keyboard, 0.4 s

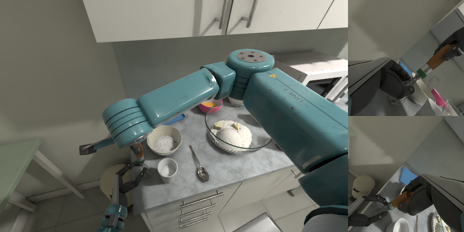R -118 363 271, -1 100 -1, -20 1 98, 21, tips 14 28 124, 21 66 125, 4 64 125. L -124 484 265, 71 -3 70, 71 2 -71, 17, tips 15 -29 124, 21 -60 125, 5 -63 125. Base. Head -22 41. Camera 558, 0 66 76, 100 0 0

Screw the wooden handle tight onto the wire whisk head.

R> w1 e45 x15 thumb 2 0 0 L> x15
